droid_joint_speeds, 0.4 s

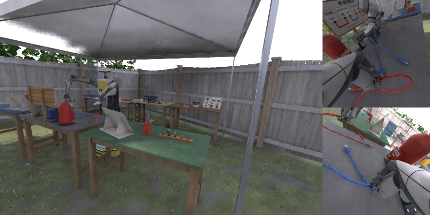R joints 100 30 -139 81 -146 -17 -103, 618 -96 81, -6 0 -100, 39 92 -2, 3, tips 16 37 135, 27 55 136, 8 57 137, -11 47 60. L joints 85 71 -118 120 -124 11 -133, 431 188 133, -17 -15 -97, -71 70 2, 0, tips 17 -39 135, 25 -54 136, 8 -54 136, -11 -46 60. Torso joints 835. Base. Camera 1855 1883 586, -90 -40 -19, -41 91 4

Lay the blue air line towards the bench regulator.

[-0.09, 0.22, 0.00, 0.06, 0.09, 0.07, 0.00, 1.00, 0.000, 0.000, 0.000, 0.000, 0.000, 0.000, 0.000, 0.000, 0.000, 0.000, 0.000, 0.000, 0.00, 0.00, 0.00, 0.00, 0.00, 0.00, 0.00, 1.00, 0.000, 0.000, 0.000, 0.000, 0.000, 0.000, 0.000, 0.000, 0.000, 0.000, 0.000, 0.000, 0.000, 0.000, 0.000, 0.000]
